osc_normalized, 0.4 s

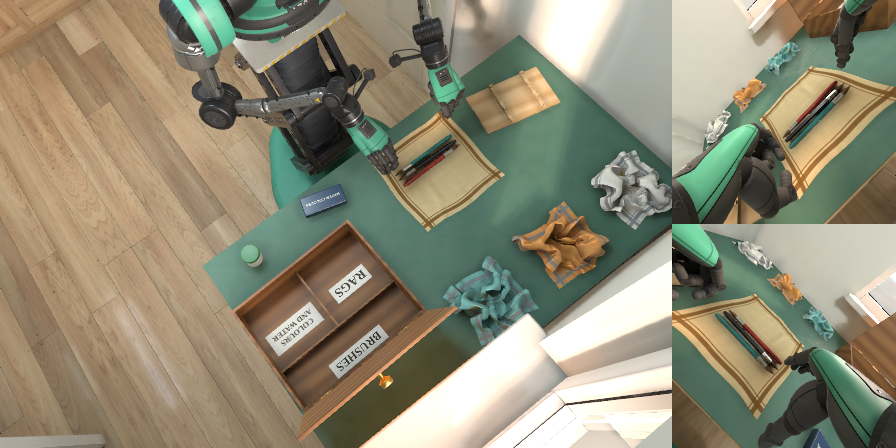R 371 -3 878, 1 -1 -100, 98 22 1, 96, tips 15 -12 123, 21 106 124, 4 106 125, -13 107 122, -28 104 102. L 370 210 862, 0 2 -100, -98 20 0, 6, tips 18 -31 107, 18 -62 108, 6 -43 74, -10 -40 66, -22 -39 59. Base. Camera 946 -360 2203, -34 11 -93, 59 80 -12

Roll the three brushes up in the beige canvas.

[-0.002, 0.011, -0.003, 0.000, 0.000, 0.000, -1.00, 0.000, 0.000, 0.000, 0.000, 0.000, 0.000, 0.000, 0.000, 0.000, 0.000, 0.000, 0.000, 0.000, 0.000, 0.000, -0.006, 0.004, -0.002, -0.006, 0.010, -0.004, 0.87, 0.000, 0.000, 0.000, 0.000, 0.000, 0.000, 0.000, 0.000, 0.000, 0.000, 0.000, 0.000, 0.000, 0.000, 0.000, 0.000, 0.000, 0.000]
